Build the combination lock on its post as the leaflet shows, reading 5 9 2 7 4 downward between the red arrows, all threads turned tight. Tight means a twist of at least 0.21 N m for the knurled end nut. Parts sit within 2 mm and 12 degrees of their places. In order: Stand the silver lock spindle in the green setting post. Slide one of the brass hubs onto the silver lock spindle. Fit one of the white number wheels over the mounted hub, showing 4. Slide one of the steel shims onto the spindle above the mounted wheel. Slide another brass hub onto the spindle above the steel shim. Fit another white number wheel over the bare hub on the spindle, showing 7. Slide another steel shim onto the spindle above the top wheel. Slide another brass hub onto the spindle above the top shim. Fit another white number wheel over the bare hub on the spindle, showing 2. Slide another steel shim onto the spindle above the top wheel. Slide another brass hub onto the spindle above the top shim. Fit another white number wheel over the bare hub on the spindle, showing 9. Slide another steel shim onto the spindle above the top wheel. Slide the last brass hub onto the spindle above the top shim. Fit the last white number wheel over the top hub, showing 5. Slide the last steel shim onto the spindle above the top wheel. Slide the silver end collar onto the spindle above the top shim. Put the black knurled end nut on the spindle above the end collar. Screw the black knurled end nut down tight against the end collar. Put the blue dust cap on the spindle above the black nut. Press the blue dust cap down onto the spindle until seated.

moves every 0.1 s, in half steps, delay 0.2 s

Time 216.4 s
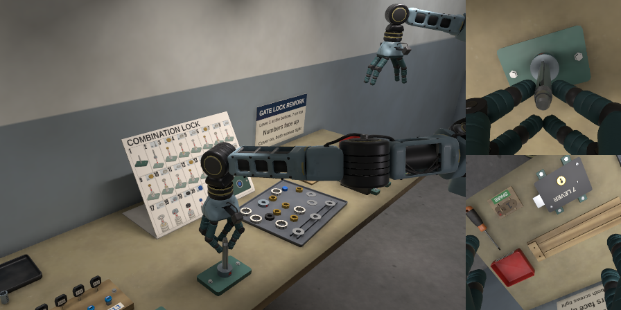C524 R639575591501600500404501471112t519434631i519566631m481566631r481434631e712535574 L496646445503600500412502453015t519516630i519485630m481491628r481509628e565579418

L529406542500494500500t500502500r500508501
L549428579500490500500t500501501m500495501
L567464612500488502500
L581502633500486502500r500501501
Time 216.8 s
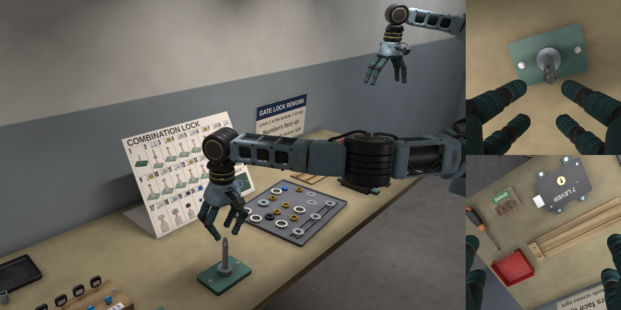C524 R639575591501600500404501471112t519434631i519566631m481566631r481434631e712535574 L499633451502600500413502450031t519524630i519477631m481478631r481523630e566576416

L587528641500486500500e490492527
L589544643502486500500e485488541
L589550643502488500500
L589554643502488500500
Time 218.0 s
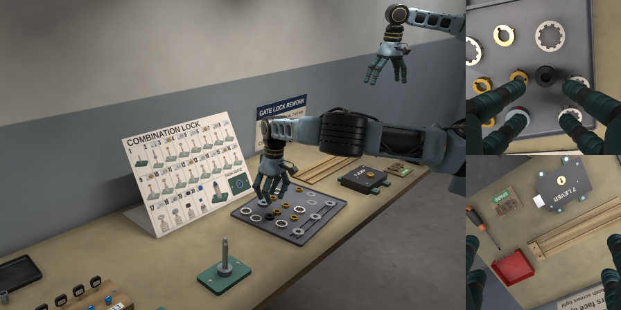C524 R639575592501600500404501471112t519434631i519566631m481566631r481434631e712535574 L537652517500600499425499433032t519524631i519476631m481476631r481524631e561574448

L536530556
L522518531
L511510513502498500500
hold
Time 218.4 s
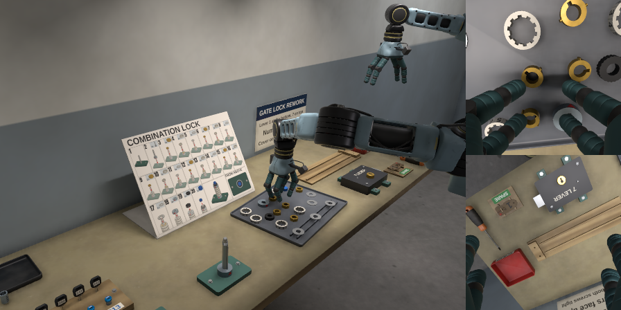C524 R639575592501600500404501471112t519434631i519566631m481566631r481434631e712535574 L543657528500600499427500432032t519524631i519476631m481476631r481524631e562576458

hold
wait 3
L500498498
hold
hold
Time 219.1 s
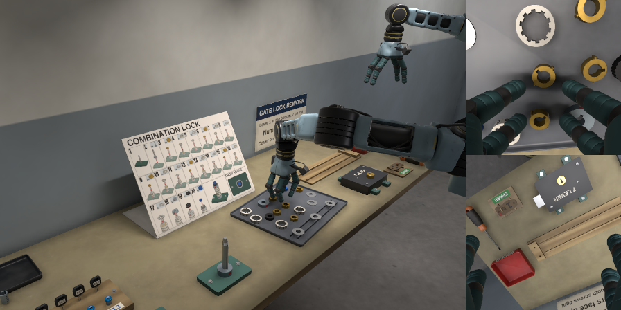C524 R639575592501600500404501471112t519434631i519566631m481566631r481434631e712535574 L544658529500600500428500431032t519524631i519476631m481476631r481524631e562576459

L500500498
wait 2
L502498498
hold
L502506498
L504522500
L504536500
L504540500
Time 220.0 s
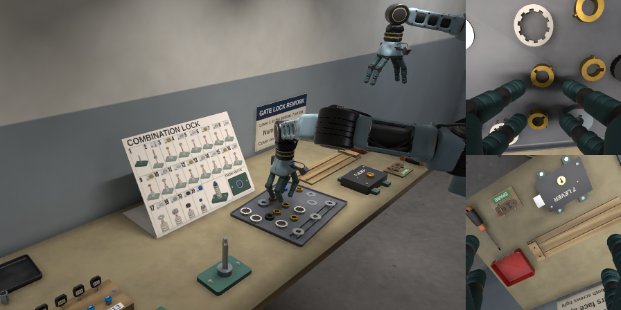C524 R639575592501600500404501471112t519434631i519566631m481566631r481434631e712535574 L544659529500600500428500431032t519524631i519476631m481476631r481524631e562577459

L502532498
L502518498
hold
hold
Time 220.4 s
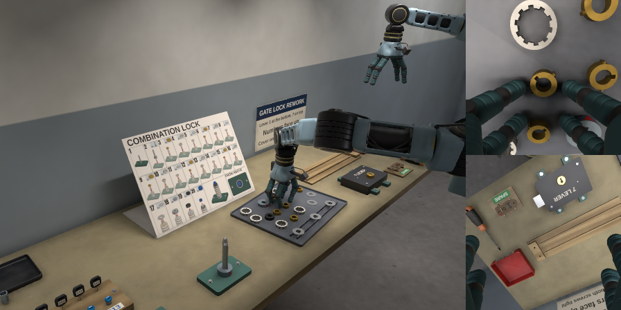C524 R639575592501600500404501471112t519434631i519566631m481566631r481434631e712535574 L544664529500600500428500431032t519524631i519476631m481476631r481524631e562580460

Lr500501500
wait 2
Lt500495500i500504501m500505500r500495500
hold
Lt500495500i500504500r500495500
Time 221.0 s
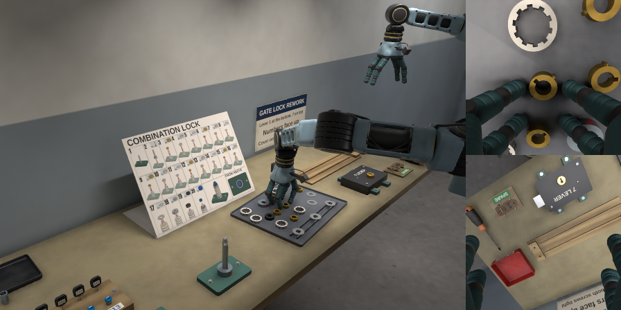C524 R639575592501600500404501471112t519434631i519566631m481566631r481434631e712535574 L544665529500600500428500431031t519524631i519477631m481476631r481524631e562580460

Lt500494500i500505500m500504500r500495500
Lt500497499i500504499m500503499r500496499
Lt500493497i500510497m500509497r500491497
Lt500489496i500514495m500514495r500486495
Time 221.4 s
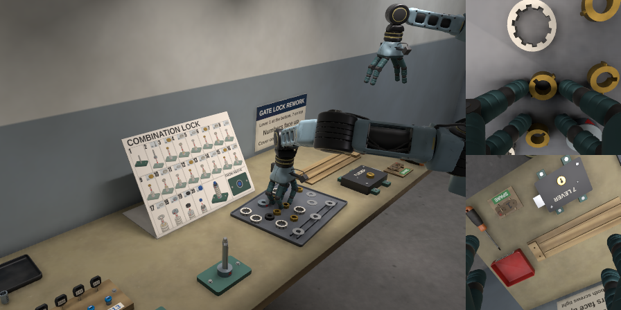C524 R639575591501600500404501471112t519434631i519566631m481566631r481434631e712535574 L544665529500600500428500431024t519521632i519481631m481482631r481518631e562580460

Lt500489497i500515495r500487495
Lr500492497
hold
Lt500491497
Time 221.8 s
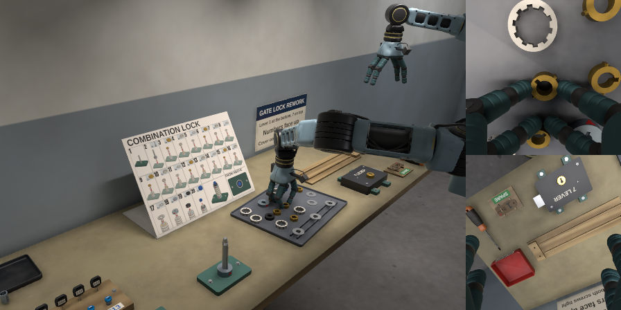C524 R639575592501600500404501471112t519434631i519566631m481566631r481434631e712535574 L544665529500600500428500431020t519519630i519483630m481493627r481506627e562580460

Lr500497499
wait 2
L502478498
L497454492500502500500
L484432469502510500500
L468422440500516500500
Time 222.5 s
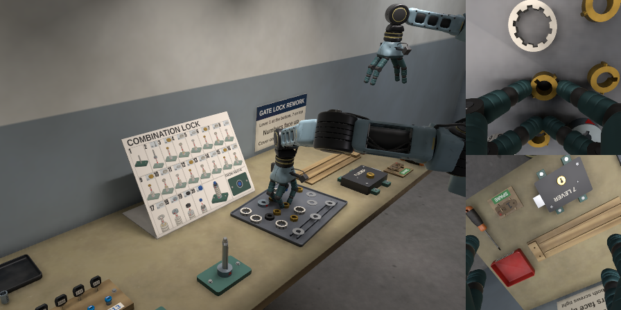C524 R639575592501600500404501471112t519434631i519566631m481566631r481434631e712535574 L544662529500600500427500431020t519518631i519483631m481493627r481506627e562579459

L450428407500524500500
L436438384500530500500
L429448370500536500500e501486394
L425452365500536500500
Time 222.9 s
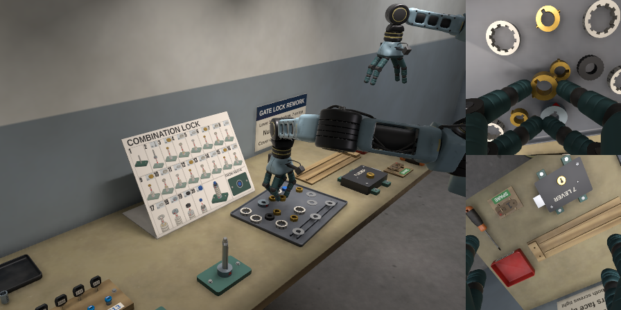C524 R639575592501600500404501471112t519434631i519566631m481566631r481434631e712535574 L537651517500600501420500440020t519518631i519483631m481493627r481506627e560574446

L425454365498538500500
L425454363498538500500
L427454362498538500500
L425454361498536500500
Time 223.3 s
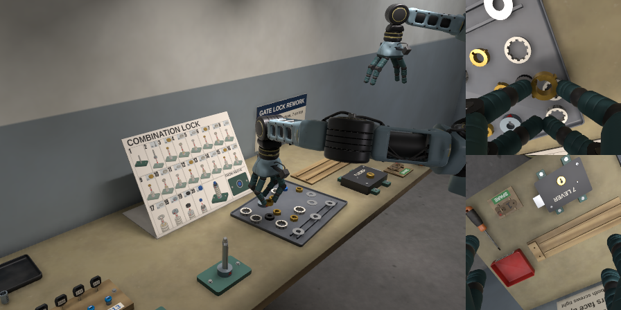C524 R639575591501600500404501471112t519434631i519566631m481566631r481434631e712535574 L523643493500600501409501460020t519518631i519483631m481493627r481506627e562574429

L425454361498536500500
L425456361498536500500
L425462363498536500500
L427474364498534500500
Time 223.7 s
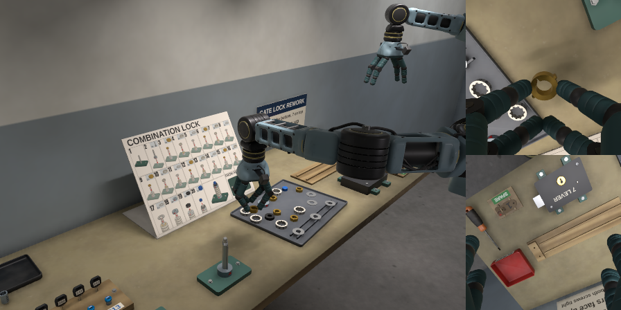C524 R639575591501600500404501471112t519434631i519566631m481566631r481434631e712535574 L511636471501600501402501478019t519518631i519483631m481493627r481506627e565576418

L434484376498528500500
L445494393498524502500
L459500421498518502500
L472500446498512502500
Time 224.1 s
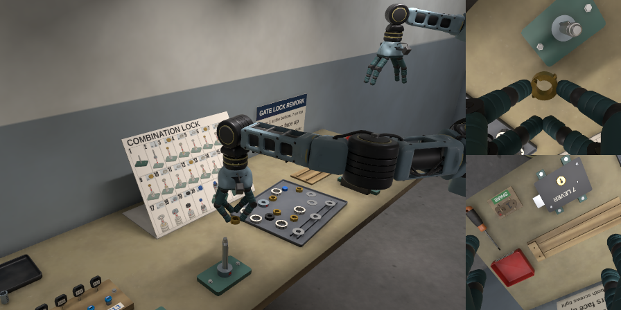C524 R639575591501600500404501471112t519434631i519566631m481566631r481434631e712535574 L500634453501600501400501494019t519518630i519483631m481493627r481506627e567577414

L486500469
L495498484i500515494
hold
hold
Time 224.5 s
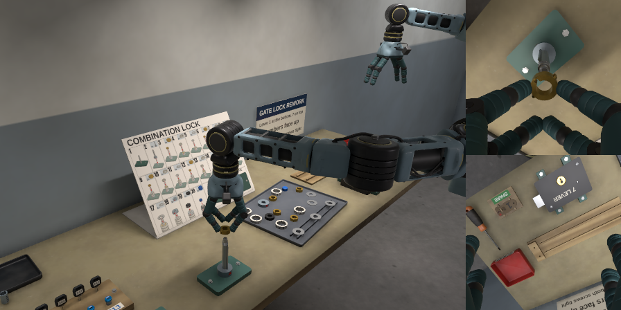C524 R639575591501600500404501471112t519434631i519566631m481566631r481434631e712535574 L498634447501600501400501498019t519518630i519483631m481493627r481506627e567578414

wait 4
L504496502
hold
hold
hold
L506506496498502498500
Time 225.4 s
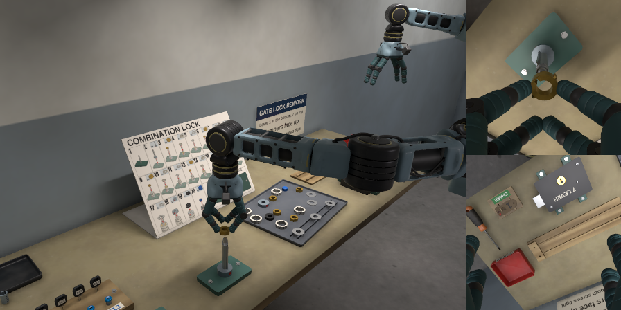C524 R639575591501600500404501471112t519434631i519566631m481566631r481434631e712535574 L497634447500600501400500498019t519518631i519483631m481493627r481506627e567578414

L507512490
L505518490
L506518494
L504522498
L504526500e498496506
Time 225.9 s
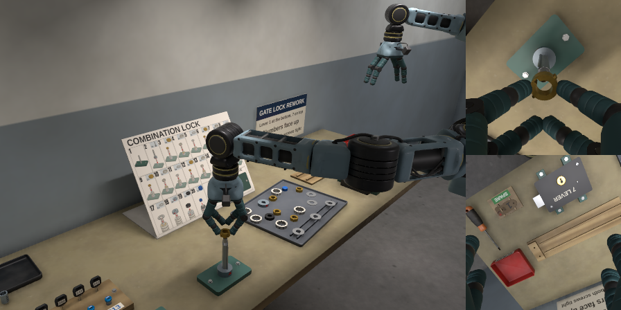C524 R639575591501600500404501471112t519434631i519566631m481566631r481434631e712535574 L498636446501600500400501498019t519518631i519483631m481493627r481506627e567578414

L504532500
L504540500
L502554500
L502568500
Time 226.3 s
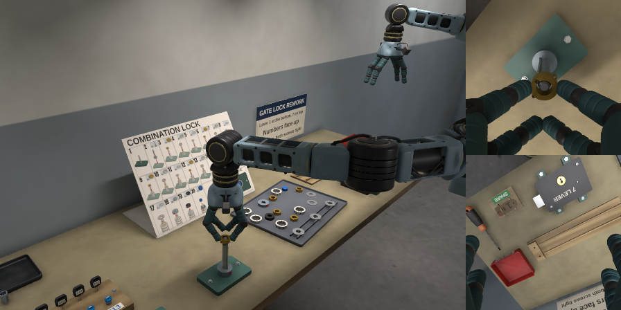C524 R639575591501600500404501471112t519434631i519566631m481566631r481434631e712535574 L498641446501600499400501498019t519518631i519483631m481493627r481506627e567578414

L504572500
L504570500500500500500
L504558498
L504544500
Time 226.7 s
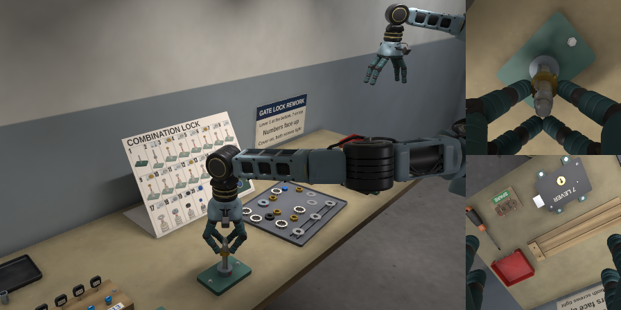C524 R639575591501600500404501471112t519434631i519566631m481566631r481434631e712535574 L498651446502600499400502499019t519519631i519483631m481493627r481506627e566580416

L504526500
hold
hold
hold
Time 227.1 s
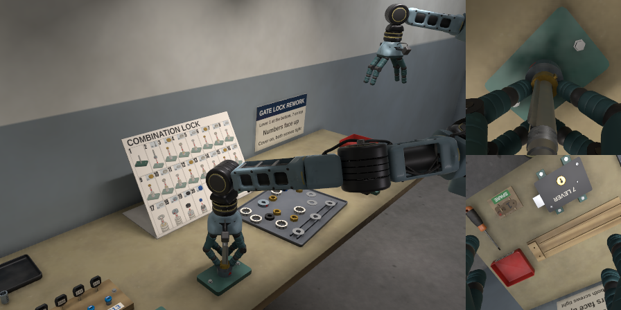C524 R639575591501600500404501471112t519434631i519566631m481566631r481434631e712535574 L498659446502600499400502499019t519519631i519483631m481493627r481506627e565582417

hold
Lt500496499i500508497m500502499r500499499
Lt500499500i500499500m500501500r500501500
Lt500502500i500498500m500498500r500502500
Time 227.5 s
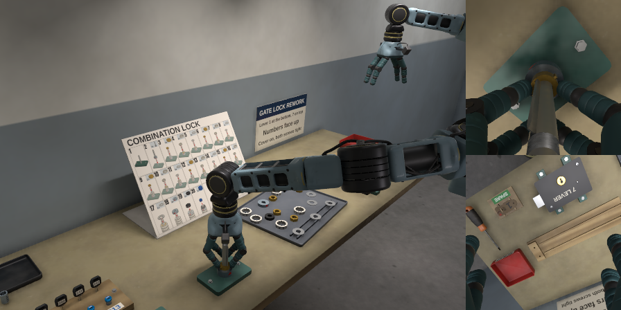C524 R639575591501600500404501471112t519434631i519566631m481566631r481434631e712535574 L498659446502600499400502499020t519519631i519483631m481493627r481507627e565582417

L502494500t500504500i500496500m500495500r500504500
L502472500t500507500i500494500m500489502r500511502
L502442500m500487503r500513503
L504402500t500502500m500488503r500512503
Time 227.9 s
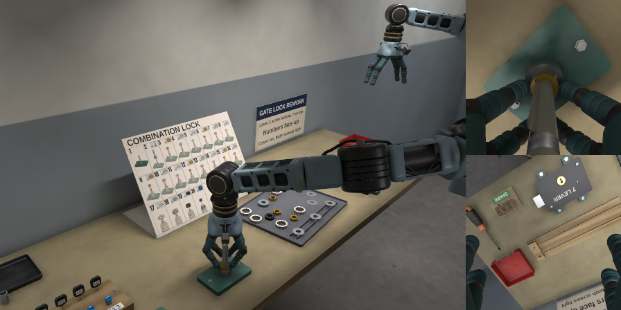C524 R639575591501600500404501471112t519434631i519566631m481566631r481434631e712535574 L498658446502600499400502499028t519523631i519479631m481488628r481511628e565582417

L506372502500502500500m500492502r500509502
L521366519500508500500m500495501
L541380543500516500500
L567422576500526500500
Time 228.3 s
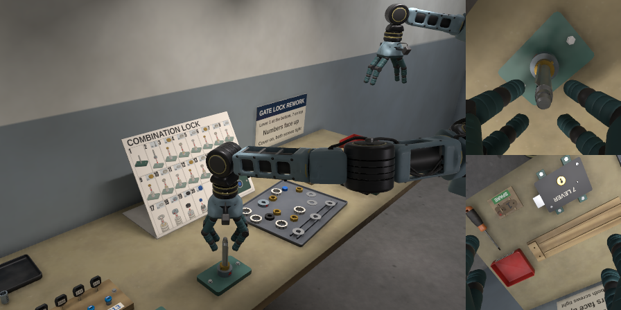C524 R639575591501600500404501471112t519434631i519566631m481566631r481434631e712535574 L499641447501600500400501500034t519526631i519475631m481477631r481523631e567579414

L587464601500534500500m500499500r500501500
L602504618500538500500
L606528623500538500500
L610544625500536498500
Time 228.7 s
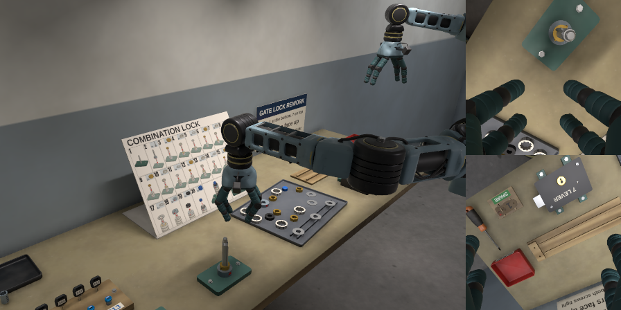C524 R639575591501600500404501471112t519434631i519566631m481566631r481434631e712535574 L512633463500600499402500518034t519526631i519475631m481476631r481525631e568578411

L610550625502534498500
L610554627502532498500
L610554627502532498500e476488562
L612554627502532498500e473486578
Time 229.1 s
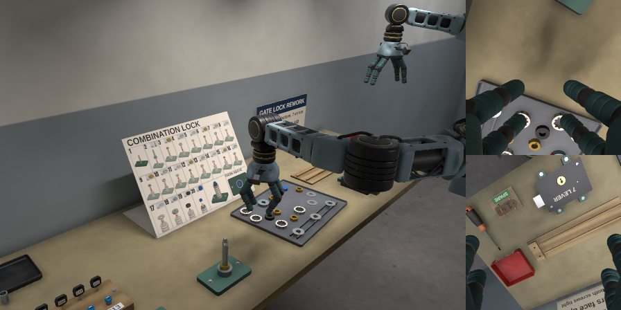C524 R639575591501600500404501471112t519434631i519566631m481566631r481434631e712535574 L526640480500600499406500534034t519526631i519475631m481475631r481525631e566578416

L610554625502532498500
L610554623504532498500
L608554621504532498500
L597550608504528500500
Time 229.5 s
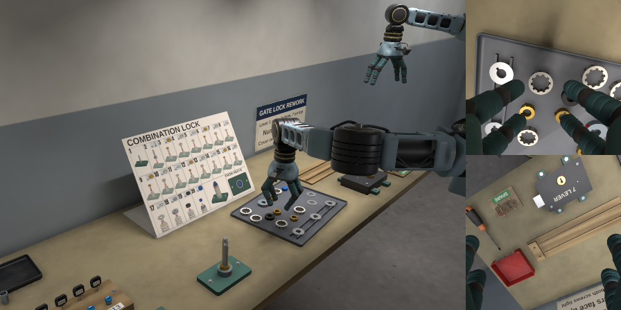C524 R639575591501600500404501471112t519434631i519566631m481566631r481434631e712535574 L545649503500600499414501552034t519526631i519475631m481475631r481525631e562576429

L584546593502524500500
L563538568502516500500
L545528545502510498500
L526516524
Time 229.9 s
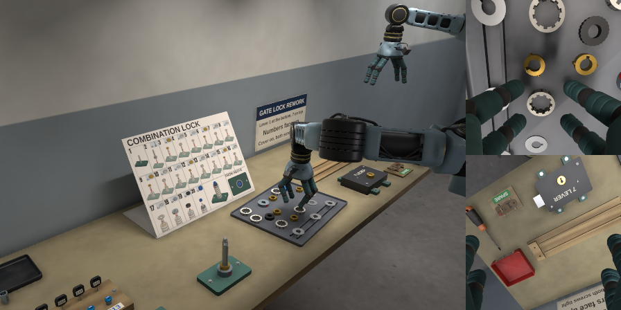C524 R639575592501600500404501471112t519434631i519566631m481566631r481434631e712535574 L556656516500600499421500561034t519526631i519475631m481475631r481525631e560577443

L513508511
hold
hold
hold
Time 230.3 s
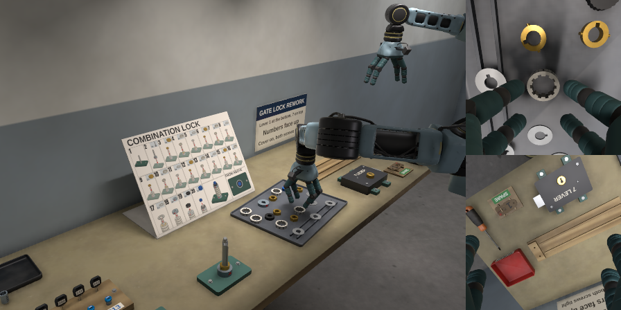C524 R639575591501600500404501471112t519434631i519566631m481566631r481434631e712535574 L559658519501600500422501563034t519526631i519475631m481475631r481525631e560578447

hold
hold
hold
L500500496
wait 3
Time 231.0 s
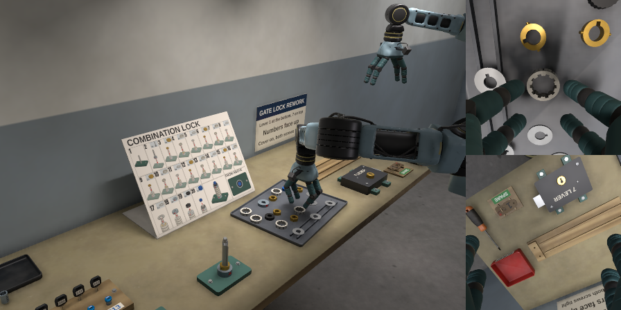C524 R639575592501600500404501471112t519434631i519566631m481566631r481434631e712535574 L559658519501600500422501563034t519526631i519475631m481475631r481525631e560578446

hold
L500514494e500498506
L495530492
L495538490
L497538492
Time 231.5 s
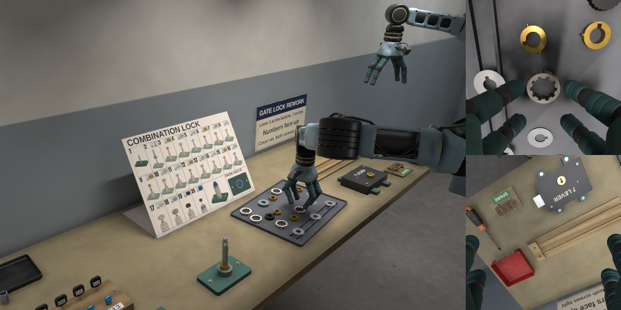C524 R639575592501600500404501471112t519434631i519566631m481566631r481434631e712535574 L558660519501600500422501563034t519526631i519475631m481475631r481525631e560578447

L500526496
hold
hold
hold
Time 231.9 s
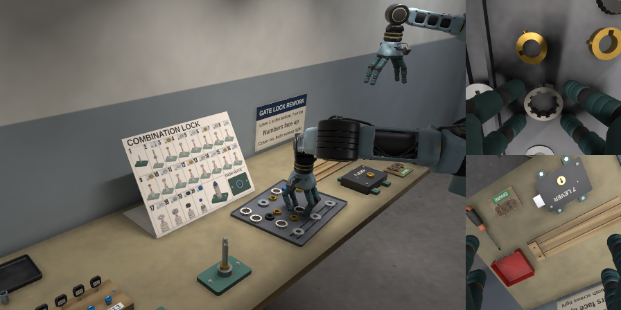C524 R639575592501600500404501471112t519434631i519566631m481566631r481434631e712535574 L558665518501600500422501563034t519525631i519475631m481475631r481525631e560579447

Lr500501500
hold
Lt500495500i500505500m500505500r500495500
Lt500489500i500511500m500511500r500489500
Lt500489500i500511500r500489500
Lt500497499i500503499m500503499r500497499
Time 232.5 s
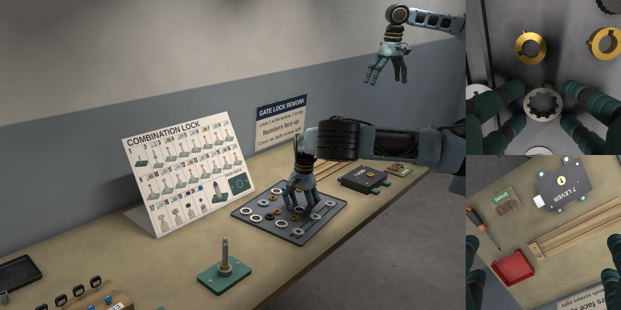C524 R639575592501600500404501471112t519434631i519566631m481566631r481434631e712535574 L558665518500600500422500563031t519524631i519477631m481478631r481523631e560579447

Lt500494498i500508497m500507497r500492497
Lt500491497i500513495m500512495r500487495
Lt500491497i500513495r500487495
Lr500488495
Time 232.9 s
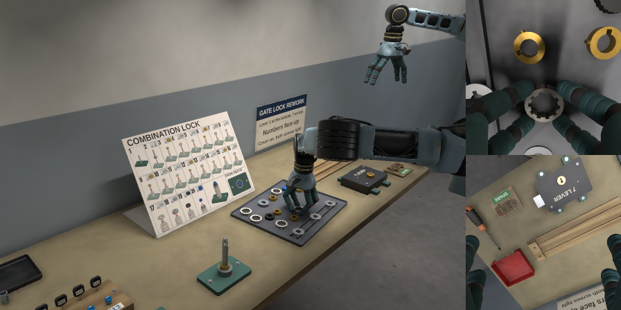C524 R639575592501600500404501471112t519434631i519566631m481566631r481434631e712535574 L558665518500600500422500563017t519517630i519485630m481486630r481516630e560580447

L502496498t500493498i500511496m500510497r500488496
L502476496
L497454492500502500500r500488496
L480434471500504500500
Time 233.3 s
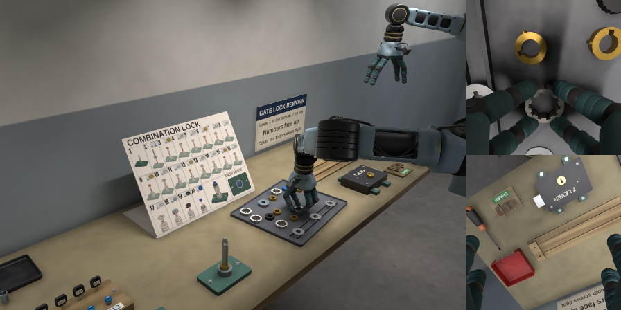C524 R639575592501600500404501471112t519434631i519566631m481566631r481434631e712535574 L558665518501600500422501563012t519515630i519486630m481488629r481514630e560579447

L460424446500510500500
L438430416500514500500
L423440395500516500500
L414448381500518500500
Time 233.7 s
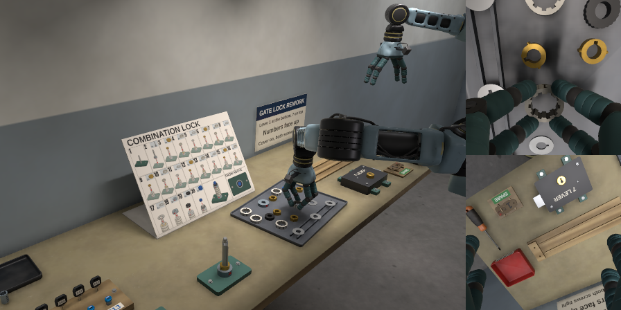C524 R639575592501600500404501471112t519434631i519566631m481566631r481434631e712535574 L554655513501600500424500565012t519514630i519486630m481488630r481514630e560576438

L410452376500520500500
L410454374498520500500
L410454374498520502500
L410454374498520502500
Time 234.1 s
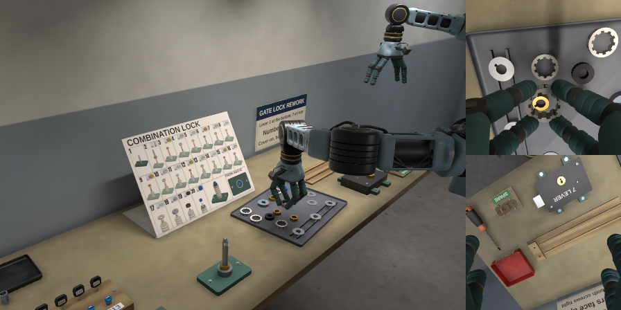C524 R639575591501600500404501471112t519434631i519566631m481566631r481434631e712535574 L540646495501600501431500572012t519514630i519486630m481488630r481514630e564578421

L410454374498520502500
L410454374498520500500
L410454374498520500500
L410462374498518500500
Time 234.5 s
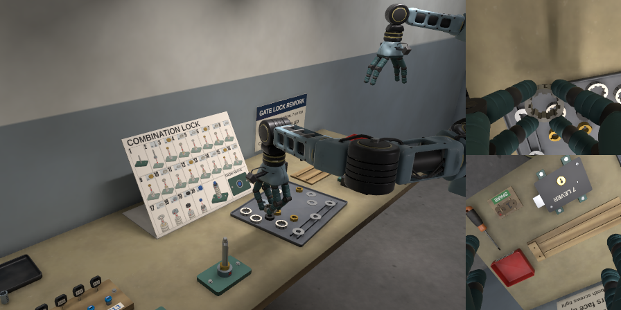C524 R639575591501600500404501471112t519434631i519566631m481566631r481434631e712535574 L524638472501600501441500580012t519514630i519486630m481488630r481514630e569580410

L412472377498518502500i501512495m501510496r501488495
L421486387498516502500
L432494404498512502500
L449500427498508502500
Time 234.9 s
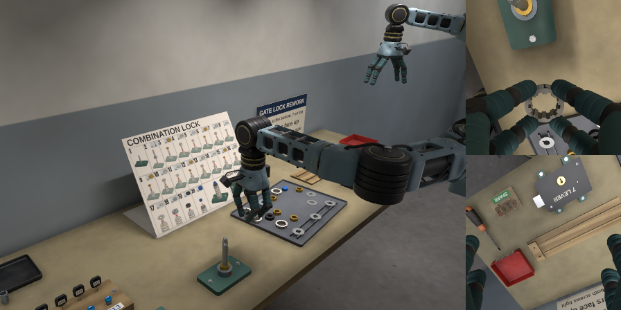C524 R639575591501600500404501471112t519434631i519566631m481566631r481434631e712535574 L511634455501600501448500585012t519514630i519486630m481488630r481514630e570581407

L465500450498506502500
L480500471
hold
hold
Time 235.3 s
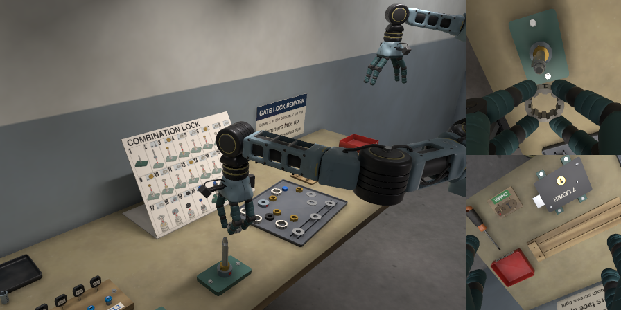C524 R639575591501600500404501471112t519434631i519566631m481566631r481434631e712535574 L502634444501600501452500588012t519514630i519486630m481488630r481514630e570580408

hold
hold
hold
hold
hold
